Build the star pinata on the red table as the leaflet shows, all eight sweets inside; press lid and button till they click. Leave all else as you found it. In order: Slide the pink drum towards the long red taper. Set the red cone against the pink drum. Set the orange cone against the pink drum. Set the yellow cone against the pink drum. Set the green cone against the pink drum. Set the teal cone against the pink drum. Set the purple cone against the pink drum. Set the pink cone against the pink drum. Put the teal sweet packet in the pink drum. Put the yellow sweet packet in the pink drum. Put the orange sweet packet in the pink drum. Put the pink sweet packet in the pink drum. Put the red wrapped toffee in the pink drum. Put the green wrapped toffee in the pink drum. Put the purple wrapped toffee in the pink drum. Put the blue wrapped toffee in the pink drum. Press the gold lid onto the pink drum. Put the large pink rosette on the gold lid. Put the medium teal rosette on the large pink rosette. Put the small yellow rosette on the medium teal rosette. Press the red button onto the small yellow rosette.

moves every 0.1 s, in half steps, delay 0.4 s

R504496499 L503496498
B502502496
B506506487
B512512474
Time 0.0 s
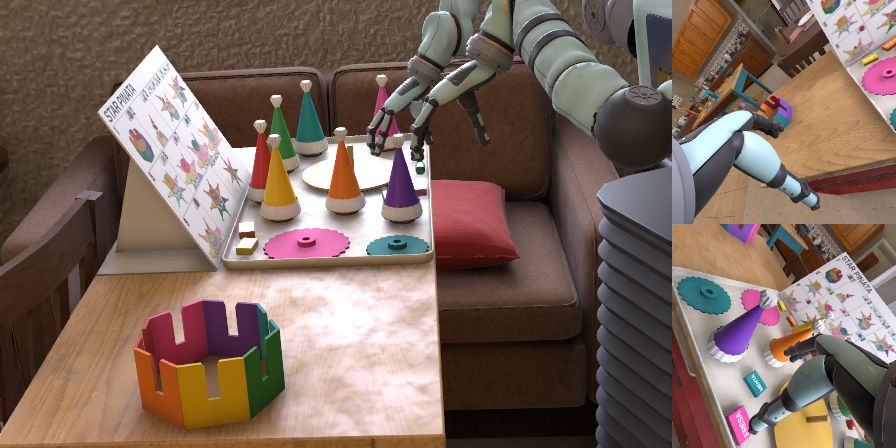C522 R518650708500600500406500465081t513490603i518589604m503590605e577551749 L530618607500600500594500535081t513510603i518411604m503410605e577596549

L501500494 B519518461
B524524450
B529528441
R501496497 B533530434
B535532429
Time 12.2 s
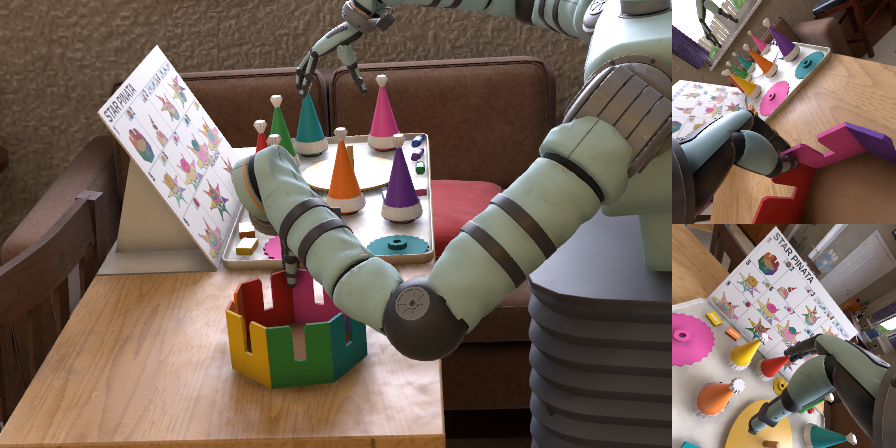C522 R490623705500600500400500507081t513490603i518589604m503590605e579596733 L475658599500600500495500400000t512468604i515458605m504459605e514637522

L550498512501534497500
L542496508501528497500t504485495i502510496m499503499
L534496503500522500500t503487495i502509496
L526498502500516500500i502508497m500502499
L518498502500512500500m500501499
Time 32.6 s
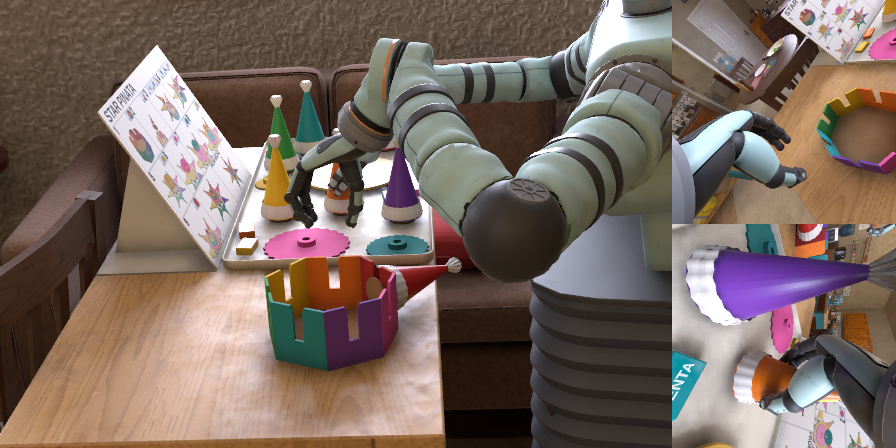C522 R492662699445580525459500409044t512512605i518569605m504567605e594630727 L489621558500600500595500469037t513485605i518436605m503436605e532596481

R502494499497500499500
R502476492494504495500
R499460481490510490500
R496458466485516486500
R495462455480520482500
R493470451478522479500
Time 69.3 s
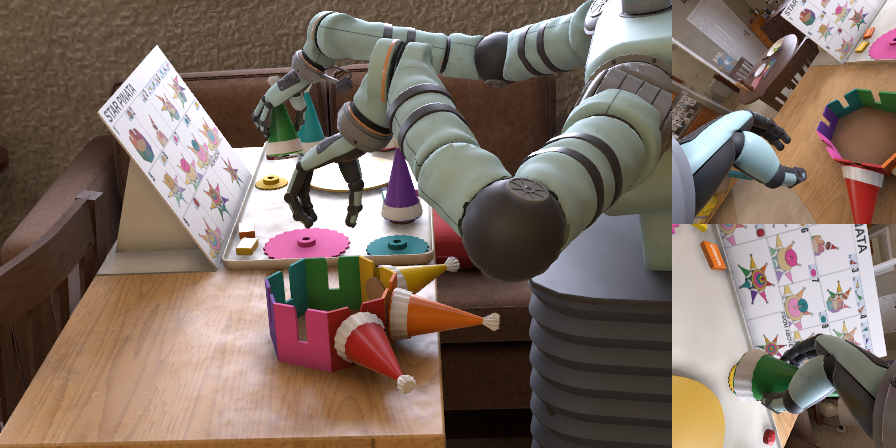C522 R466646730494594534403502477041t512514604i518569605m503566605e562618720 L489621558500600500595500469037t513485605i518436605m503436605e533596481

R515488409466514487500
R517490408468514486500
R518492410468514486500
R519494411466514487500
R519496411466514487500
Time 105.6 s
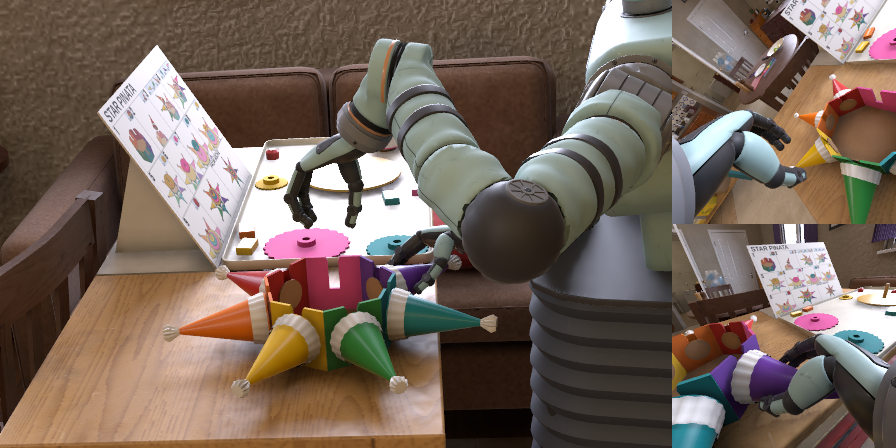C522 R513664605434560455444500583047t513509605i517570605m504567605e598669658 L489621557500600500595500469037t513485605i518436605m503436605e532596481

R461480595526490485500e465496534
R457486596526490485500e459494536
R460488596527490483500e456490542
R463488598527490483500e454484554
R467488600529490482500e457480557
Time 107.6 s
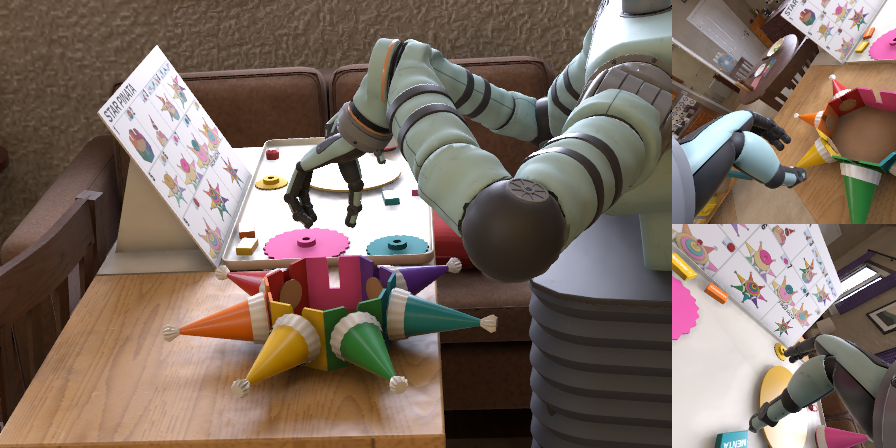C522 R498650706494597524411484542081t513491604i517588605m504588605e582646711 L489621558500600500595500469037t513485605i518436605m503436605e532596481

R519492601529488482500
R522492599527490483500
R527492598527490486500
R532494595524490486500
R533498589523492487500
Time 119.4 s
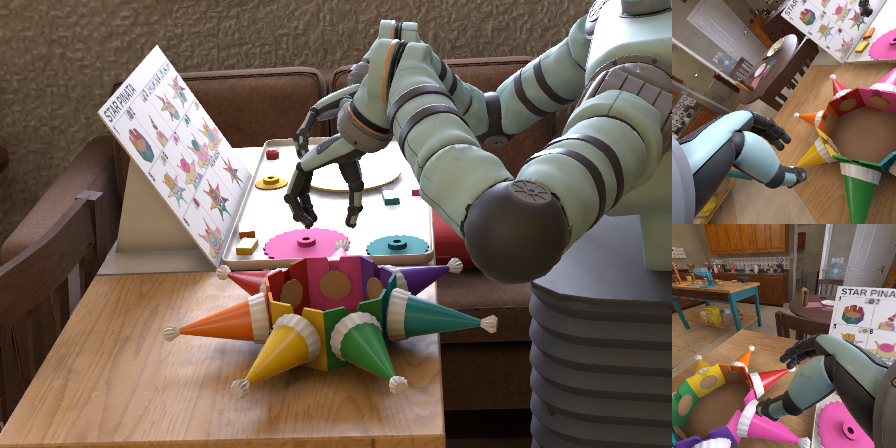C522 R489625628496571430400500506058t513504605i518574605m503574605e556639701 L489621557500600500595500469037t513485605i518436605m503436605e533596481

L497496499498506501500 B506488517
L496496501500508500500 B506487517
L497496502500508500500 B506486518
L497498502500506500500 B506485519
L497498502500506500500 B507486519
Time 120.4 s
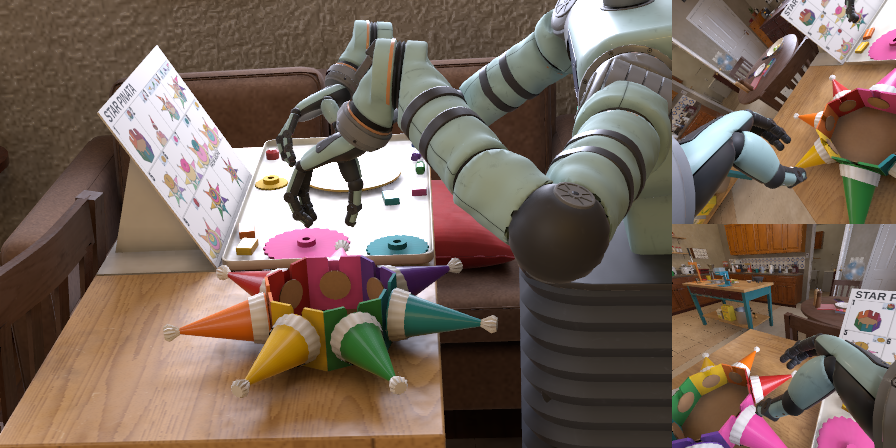C522 R483625629504571430400500494058t513504605i518574605m503574605e542639708 L489621558500600500595500469037t513485605i518436605m503436605e544600488

L498496501498504501500 B503493510
B503494508
L502498499500502500500 B502496506
hold
L503496501
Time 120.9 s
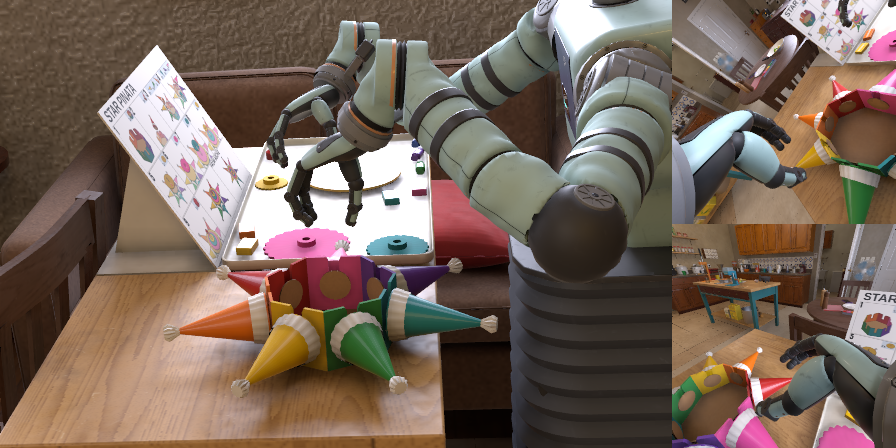C522 R481625628508571430401500488058t513504605i518574605m503574605e534639711 L489621558500600500595500469037t513485605i518436605m503436605e549602492

hold
hold
hold
R510500532506500501500i500498500m500499500
R518504565514500503500t500504500i500495500m500495500
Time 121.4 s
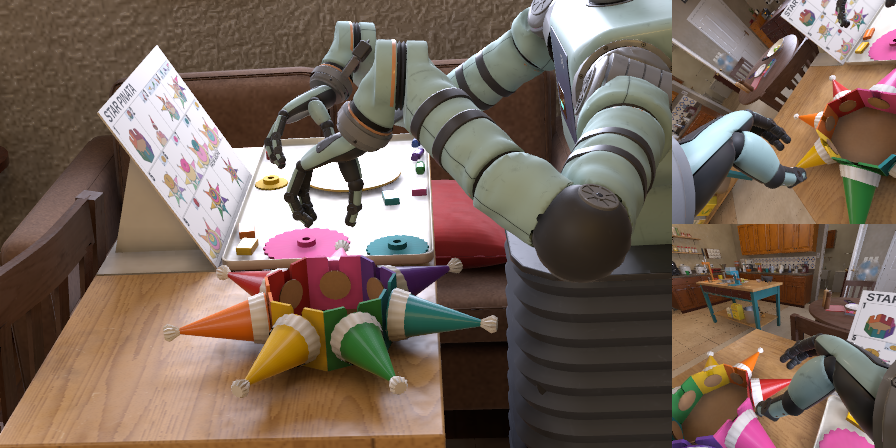C522 R480625628509571430401500487058t513504605i518574605m503574605e532639712 L489621558500600500595500469037t513485605i518436605m503436605e550602493

R528514586518500502500i500495500
R533528594523502501500t500504500i500495500m500495500e549492568
R532534595526502502500t500504500m500497500e556494563
R530538593527500503500t500501500i500499500m501500500e559490561
R530538593528500502500t500506500i500496500m500498500e563486559
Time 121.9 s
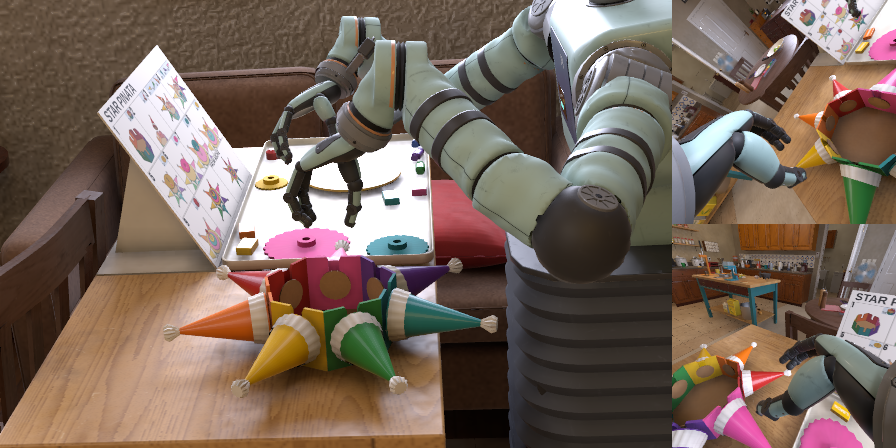C522 R482626637508575435401500487054t513505605i518571605m503572605e534638718 L489621558500600500595500469037t513485605i518436605m503436605e550602493

R530538593528500502500t500501500i499500500m500499500e564484553
R530540593531500503500t500505500i500497500m500498500e567484548
R532540592531502503500t499500500i500502500m500500501e570486541
R532538592529502504500m500501500e574486536
R535540593528502502500t500499500i500502500m500501500e578488531
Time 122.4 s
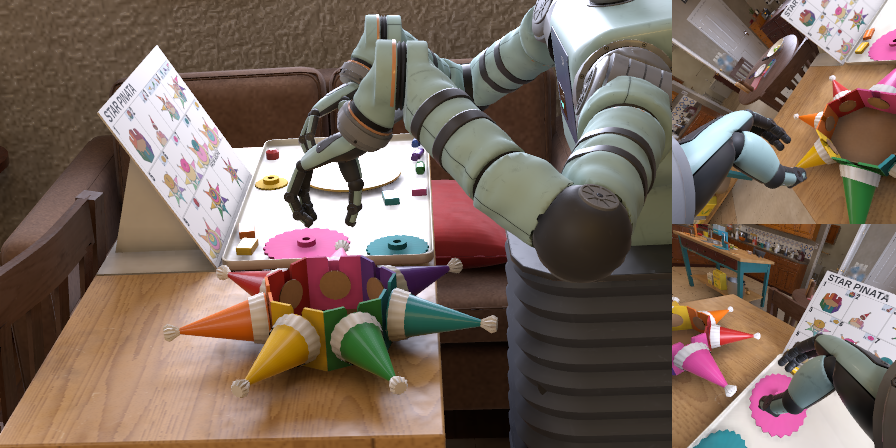C522 R490637663505589454401500489044t513511605i518566605m504568605e550635735 L489621558500600500595500469037t513485605i518436605m503436605e550603493

R538540590528502502500e583490525
R543540587528500502500e586490518
R550540582526500502500m500499500e590492511
R553540570523502501500e589498502
R542540546518502502500
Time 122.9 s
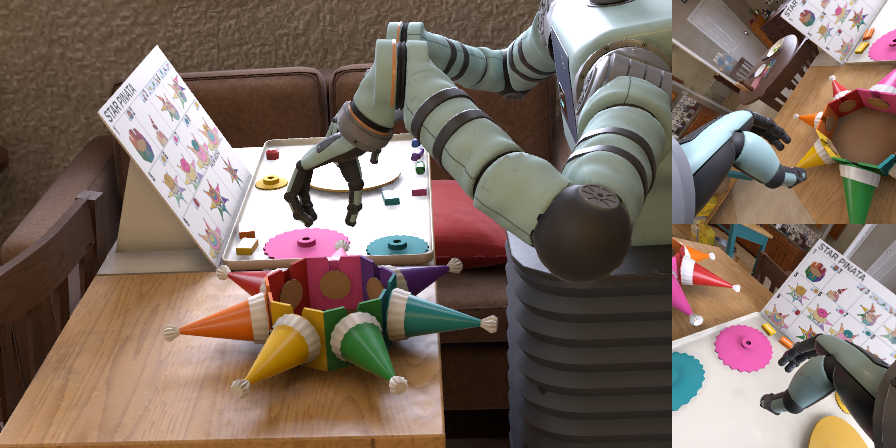C522 R499649689502598479400500490044t513512605i518567605m503568605e571632746 L489621558500600500595500469037t513485605i518436605m503436605e550603493

R526538523513500501500
R513522508
hold
R502500499
hold
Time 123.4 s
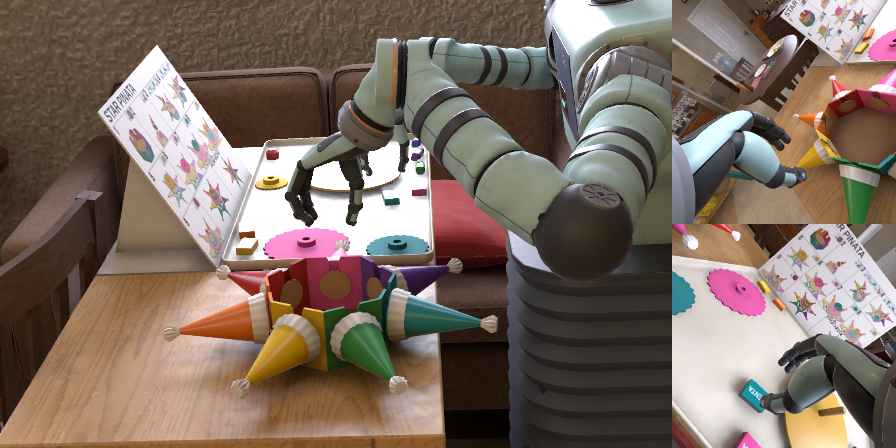C522 R510661707500600498400500491043t513512605i518567605m503567605e595631748 L489621558500600500595500469037t513485605i518436605m503436605e550603493

R503502501t500503500i500497500m500497500
R503524501500504500500t500505500i500495500m500495500
R502546503500506500500i500495500m500495500
R502544503t500505500i500495500m500495500
R503530501t500504500i500495500m500495500
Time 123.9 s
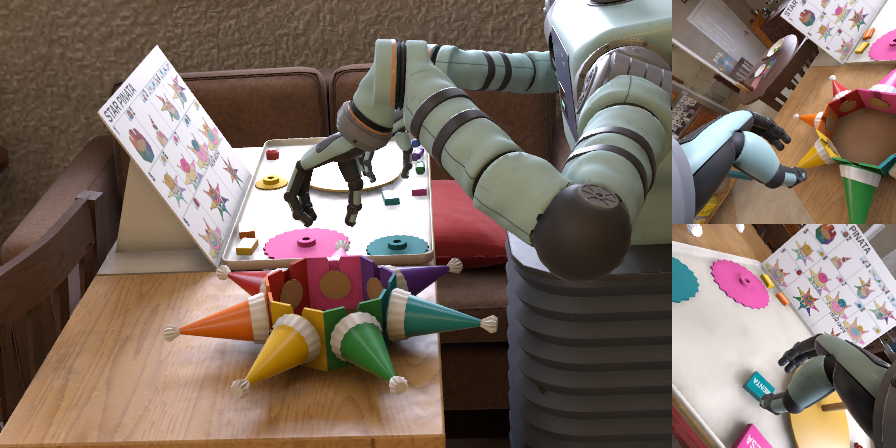C522 R511663707500600500400500491043t513512605i518567605m503567605e597633747 L489621558500600500595500469037t513485605i518436605m503436605e550603493

R502514499t500505500i500495500m500495500
Rt500505500i500495500m500495500
Rt500505500i500495500m500495500
Rt500506500i500495500m500495500
Rt500502500i500495500m500499500
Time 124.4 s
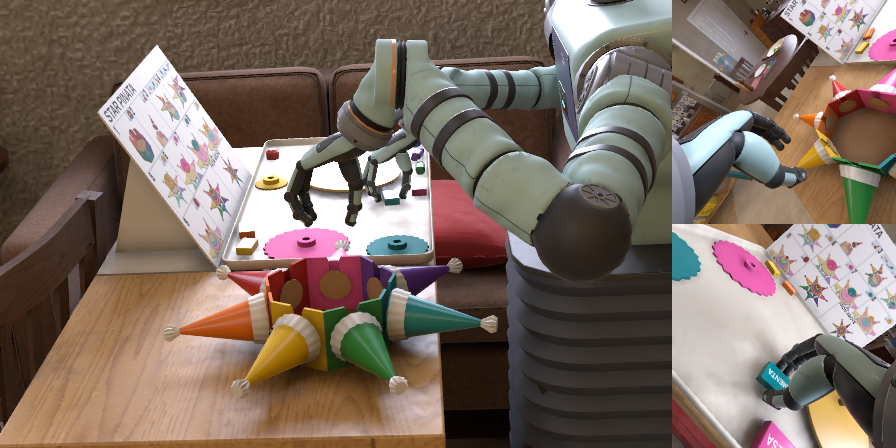C522 R511673708500600500400500493029t513518605i518560605m504559605e600638743 L489621558500600500595500469037t513485605i518436605m503436605e550603493

Rt500506498i500498499m500499499
Rt501512497i500496498m500497498
Rt501517495i500493497m500495498
R500494500i500492498
R492468491
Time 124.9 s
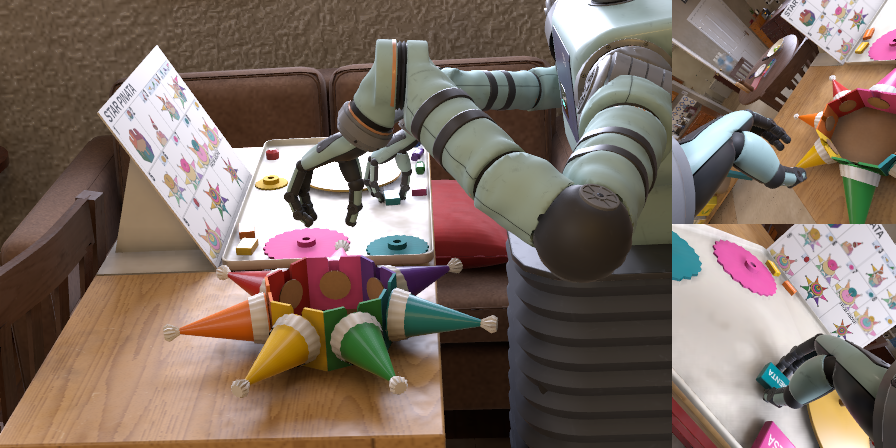C522 R511672708500600500400500493024t513519605i518554606m504555606e600638743 L489621558500600500595500469037t513485605i518436605m503436605e550603493

R481440479e453492513
R467428460t501514497i499491497
R456426440500498500500
R453428428500494500500
R454432423498492501500
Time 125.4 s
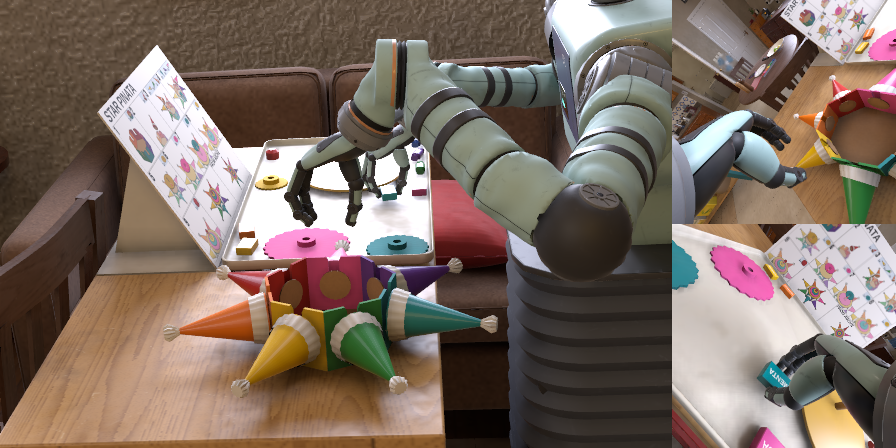C522 R510668706500600500400500493021t513521604i518555605m503555605e598637744 L489621558500600500595500469037t513485605i518436605m503436605e550603493

R457434420498492501500
R460436418500492500500e378478465
R462438414498490501500e383476454
R465440410498490501500e389470448
R468444408498490501500e396466441
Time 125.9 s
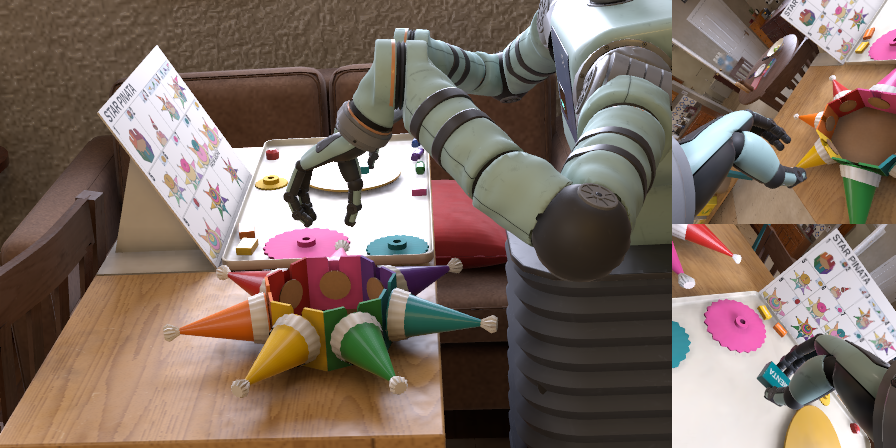C522 R497650688500600500401500489021t513521605i518555605m503555605e569633745 L489621558500600500595500469037t513485605i518436605m503436605e550602493

R470446407498490501500e406464434
R474448403497490499500e416464427
R478452401497490499500e425466420
R481458399498490501500e435470416
R484464397498490501500e444474412
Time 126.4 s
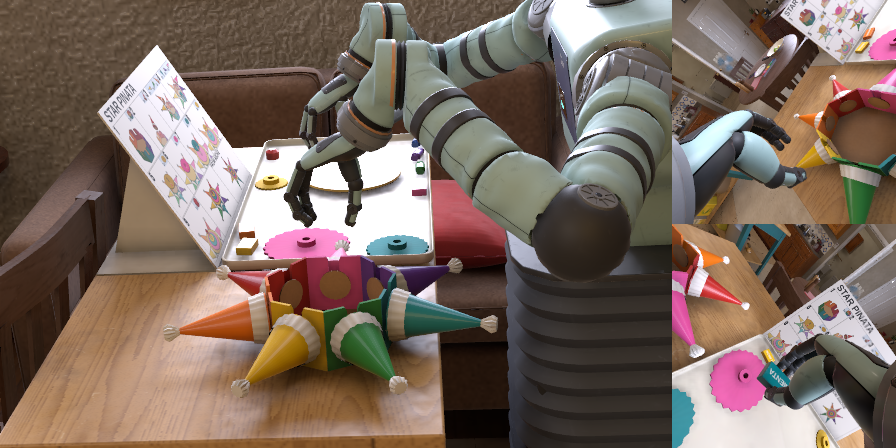C522 R487635664500600501402500481021t513521605i518555605m503555605e537625732 L489621558500600500595500469037t513485605i518436605m503436605e550602493

R489472396498490501500e455480407
R492482394498492501500e466488405
R498498392498492501500
R505514395497490502500
R512536404497490502500
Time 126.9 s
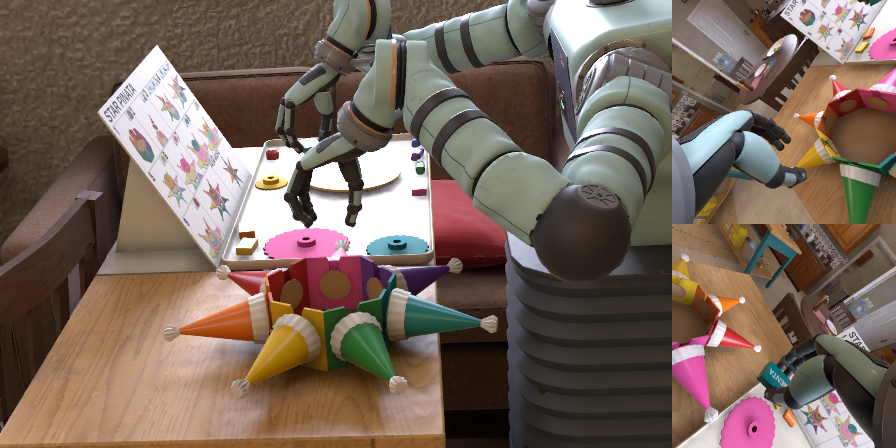C522 R480624636501600501404501472021t513521605i518555605m503555605e517614710 L489621558500600500595500469037t513485605i518436605m503436605e550602493

R517558415496490501500
R519578433497490499500
R520592452498492501500e517544479
R517602469497492502500e518544497
R515606480496492501500
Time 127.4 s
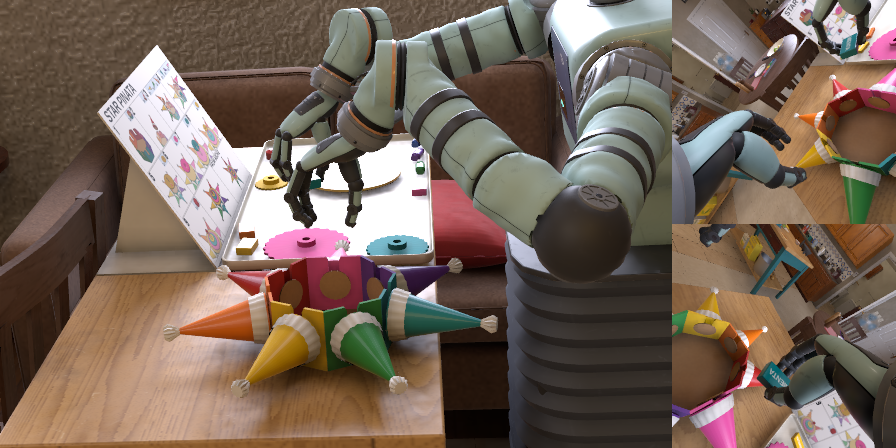C522 R481628608500600501407501464021t513521605i518554605m503555605e510613686 L489621558500600500595500469037t513485605i518436605m503436605e550602493

R510608490497494499500
R508602497498496501500
R506582501498496501500
R504560502
R502530503
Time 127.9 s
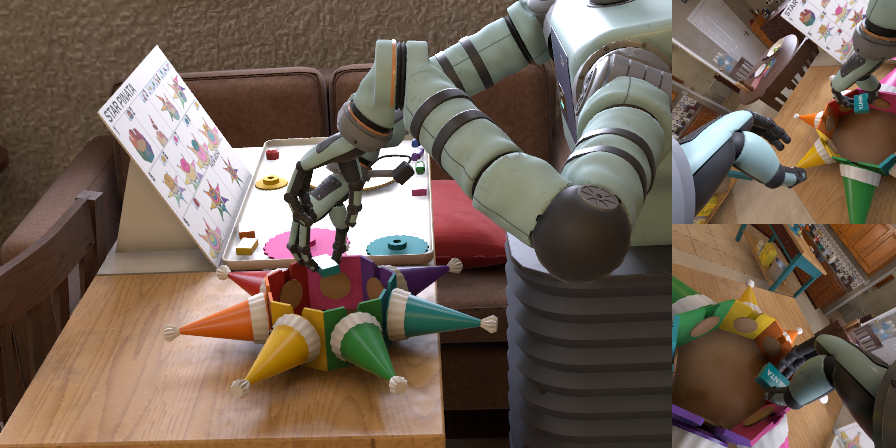C522 R485655597500600501410500457021t513521605i518554605m503555605e515625679 L489621558500600500595500469037t513485605i518436605m503436605e550602493

R502508503
hold
hold
Rt500508498i500496499m500497499
R503496501t501500500i500499500m500499500
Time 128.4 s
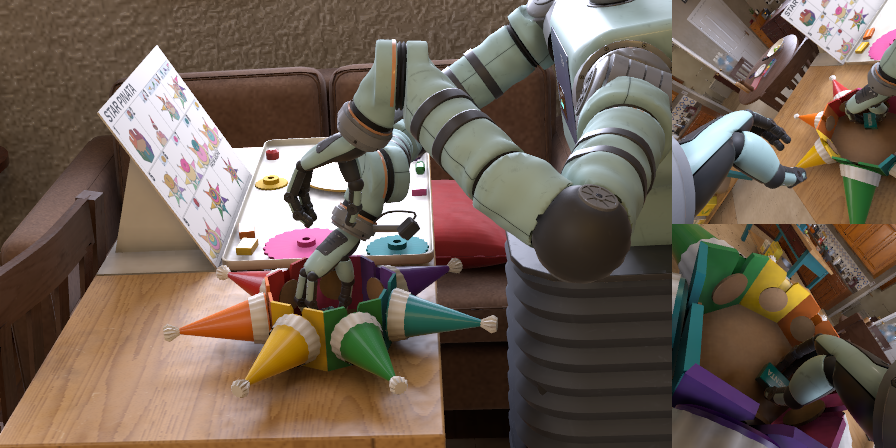C522 R485672596500600500410500456021t513521605i518554605m503555605e520634680 L489621558500600500595500469037t513485605i518436605m503436605e550602493

Rt500499500i500501500m500501500
Rt500499500i500502500m500502500
Rt500499500i500503500m500503500
R502492503t500498500i500503500m500503500
R502464503t500493500i500508500m500509500
R501434502t500492500i500509500m500510500
R502414503t500494500e476460497
R501400509i500504500
R496398519500490500500
